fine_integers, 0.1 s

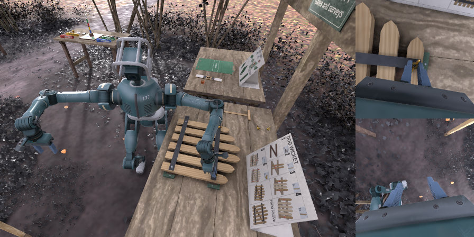R 427 -448 141, 0 0 -100, -1 -100 0, 64. L 524 453 72, 13 35 -93, 94 -35 0, 15. Base. Camera 1003 230 922, -73 3 -68, 2 100 2
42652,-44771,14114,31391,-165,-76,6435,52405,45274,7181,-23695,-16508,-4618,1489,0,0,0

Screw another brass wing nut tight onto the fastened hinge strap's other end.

42648,-44770,14113,31391,-165,-76,6435,52438,45495,6981,-23708,-16505,-4638,0,4,-3,0
